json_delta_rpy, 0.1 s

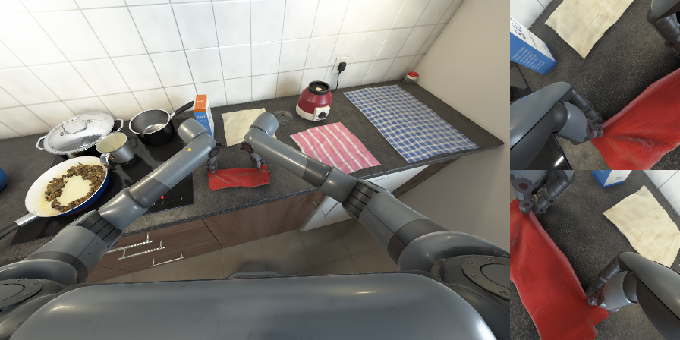R 557 -28 927, -39 -16 -91, 84 34 -42, 0, tips 15 43 124, 24 51 125, 6 52 126, -13 47 121. L 547 158 923, -41 -2 -91, -91 -2 41, 0, tips 15 -40 124, 24 -51 125, 6 -50 125, -13 -48 121. Base. Head -2 55. Camera 122 -2 1520, 57 -2 -82, -3 -100 0

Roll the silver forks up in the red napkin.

{"right": {"position": {"x": 0.0, "y": 0.3, "z": -0.3}}}
